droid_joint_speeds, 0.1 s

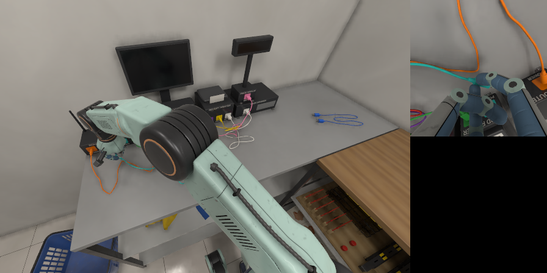R joints -34 43 61 -8 54 3, 560 384 54, 19 13 -97, 81 53 23, 16, tips 0 28 102, 10 -2 144, -10 -1 144. Torso joints 153. Base. Head -21 47. Camera 57 182 603, 64 -24 -73, -35 -94 0

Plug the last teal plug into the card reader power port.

[-0.03, 0.20, -0.33, -0.36, 0.21, 1.38, 0.86, 0.000, 0.000, 0.000, 0.000, 0.000, 0.000, 0.000, 0.000, 0.000, 0.000, 0.000, 0.000, 0.00, 0.00, 0.00]
